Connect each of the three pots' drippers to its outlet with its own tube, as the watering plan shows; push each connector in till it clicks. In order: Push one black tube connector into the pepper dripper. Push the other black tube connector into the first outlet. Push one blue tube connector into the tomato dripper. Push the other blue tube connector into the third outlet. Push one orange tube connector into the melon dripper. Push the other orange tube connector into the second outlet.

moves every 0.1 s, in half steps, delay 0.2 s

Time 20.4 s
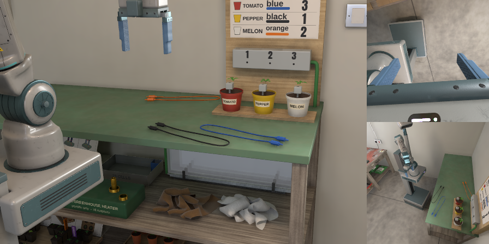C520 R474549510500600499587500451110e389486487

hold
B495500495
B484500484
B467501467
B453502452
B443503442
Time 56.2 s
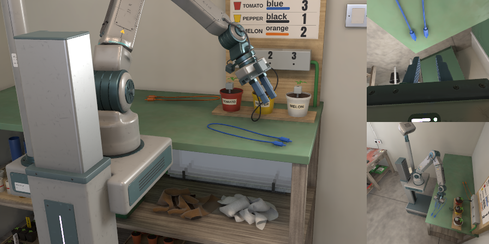C520 R565606572551580468563491577030e467504585

R512570462485490498500
R504564484
R501546497
R502530499
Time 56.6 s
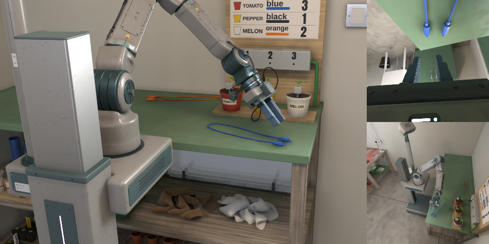C520 R568618563555575463556500583030e472513594

R502514499
R500506500
hold
hold
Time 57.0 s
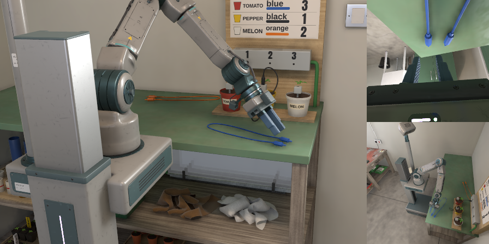C520 R568624563555575462556500583030e474519598

R499520503499504498500
R499540505499506498500
R498552508500506500500
R499546503
R499534498500502500500
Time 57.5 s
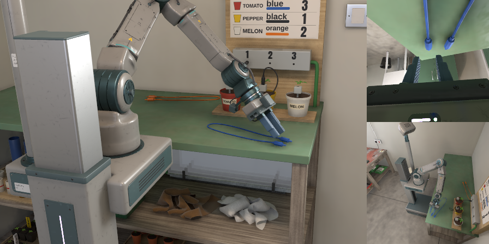C520 R568629564555574461558500581030e476525603

R500524500
hold
hold
R501508502501500502470
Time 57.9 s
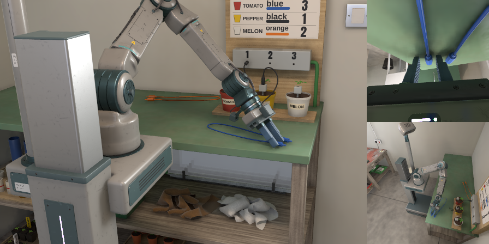C520 R568634564554574460559500580030e477529605

hold
hold
hold
hold
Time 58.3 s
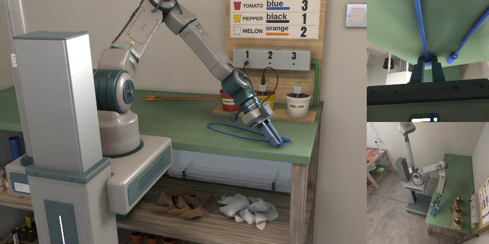C520 R568634563554574459560501580013e477529605

hold
R502502503
R502492503
R501474502
R499454498
R494442506504502500500
